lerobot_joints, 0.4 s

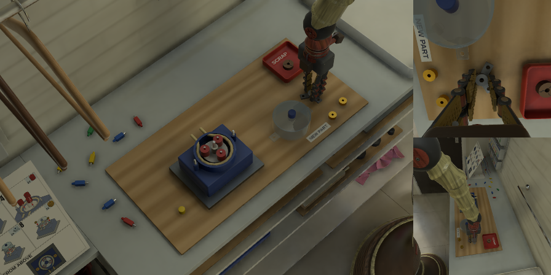R joints 0 34 42 87 0 18 -80, 551 1 37, 0 0 -100, 99 -16 0, 21. Torso joints 327. Camera -20 1000 1563, 39 -38 -84, -76 -64 -7
{"j1.pos": -0.1, "j2.pos": 34.0, "j3.pos": 41.7, "j4.pos": 86.6, "j5.pos": -0.3, "j6.pos": 17.6, "j7.pos": -80.3, "grip.pos": 16, "t1.pos": 326.7}

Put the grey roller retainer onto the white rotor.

{"j1.pos": -0.5, "j2.pos": 29.0, "j3.pos": 40.6, "j4.pos": 89.8, "j5.pos": -0.3, "j6.pos": 20.6, "j7.pos": -79.8, "grip.pos": 9, "t1.pos": 326.7}
